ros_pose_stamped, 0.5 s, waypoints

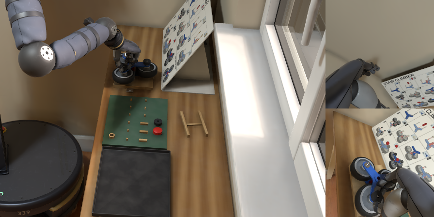R 402 -195 835, 0 0 -100, 83 55 0, 18, tips 12 29 124, 23 63 125, 6 62 125, -10 43 56, -22 41 51. L 610 -24 1313, 0 0 -100, -100 0 0, 96, tips 15 12 123, 21 -106 124, 4 -106 125, -13 -107 122, -28 -104 102. Camera 111 -1605 1815, 24 74 -63, 97 -24 8
right_pose: {position: {x: 0.4022, y: -0.1947, z: 0.8350}, orientation: {x: 0.473, y: 0.881, z: -0.001, w: 0.002}}
right_gripper: {position: 0.0177}
right_thumb: {thumb_x: 0.0115, thumb_y: 0.0294, thumb_z: 0.1236}
right_index: {index_x: 0.0232, index_y: 0.0627, index_z: 0.1250}
right_middle: {middle_x: 0.0064, middle_y: 0.0616, middle_z: 0.1248}
right_ring: {ring_x: -0.0098, ring_y: 0.0426, ring_z: 0.0556}
right_little: {little_x: -0.0217, little_y: 0.0414, little_z: 0.0507}
left_pose: {position: {x: 0.6104, y: -0.0237, z: 1.3125}, orientation: {x: -0.707, y: 0.707, z: 0.001, w: 0.000}}
left_gripper: {position: 0.0960}
left_thumb: {thumb_x: 0.0150, thumb_y: 0.0120, thumb_z: 0.1231}
left_index: {index_x: 0.0211, index_y: -0.1057, index_z: 0.1242}
left_middle: {middle_x: 0.0040, middle_y: -0.1062, middle_z: 0.1253}
left_ring: {ring_x: -0.0125, ring_y: -0.1069, ring_z: 0.1215}
left_little: {little_x: -0.0281, little_y: -0.1044, little_z: 0.1022}

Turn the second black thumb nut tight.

right_pose: {position: {x: 0.4007, y: -0.1928, z: 0.8340}, orientation: {x: 0.475, y: 0.880, z: -0.002, w: 0.000}}
right_gripper: {position: 0.0362}
right_thumb: {thumb_x: 0.0145, thumb_y: 0.0204, thumb_z: 0.1237}
right_index: {index_x: 0.0233, index_y: 0.0725, index_z: 0.1250}
right_middle: {middle_x: 0.0064, middle_y: 0.0723, middle_z: 0.1248}
right_ring: {ring_x: -0.0098, ring_y: 0.0412, ring_z: 0.0589}
right_little: {little_x: -0.0216, little_y: 0.0404, little_z: 0.0543}
left_pose: {position: {x: 0.6103, y: -0.0232, z: 1.3126}, orientation: {x: -0.707, y: 0.707, z: 0.001, w: 0.000}}
